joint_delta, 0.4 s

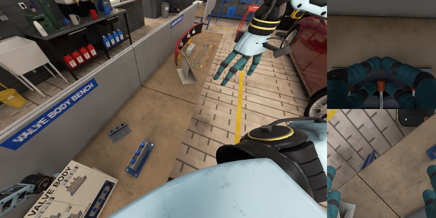R joints 34 121 -14 116 -57 98 105, 314 -420 556, 0 0 -100, 0 100 0, 112, tips 19 -66 131, 19 66 131, -19 66 131, -19 -66 131. L joints 62 56 -122 68 -104 27 -20, 420 463 25, 15 12 -98, 63 -78 0, 0, tips 19 6 130, 19 -7 130, -19 -13 131, -19 12 130. Torso joints 923. Base. Camera 119 -34 796, 55 -27 -79, -45 -90 0

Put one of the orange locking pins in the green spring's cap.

R500500499500500500500500i500500500 L588572527664370663796500t500498499i500503499m500504498r500496499 B500500500
